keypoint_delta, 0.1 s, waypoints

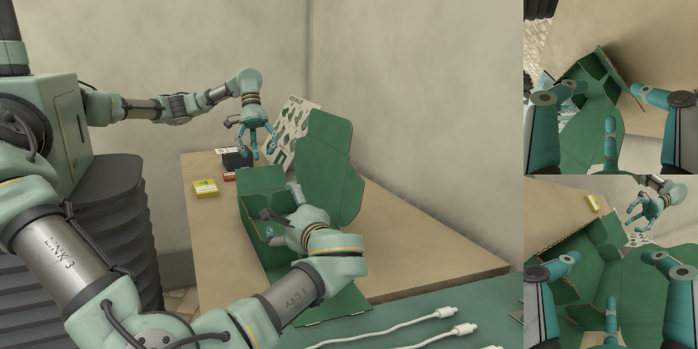R 55 328 644, -21 18 96, 81 -52 27, 97, tips 0 -56 146, 49 28 146, -48 28 147. L -21 280 955, 10 87 -48, -13 49 86, 67, tips 0 40 143, 39 -22 146, -34 -20 143. Base. Camera 441, -1 34 94, 100 3 0

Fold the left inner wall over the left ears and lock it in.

R501509501494500498503496500t500498500i500501500m494497499 L489559565506492468516480489t500501500i496502498m498499500 B500500500
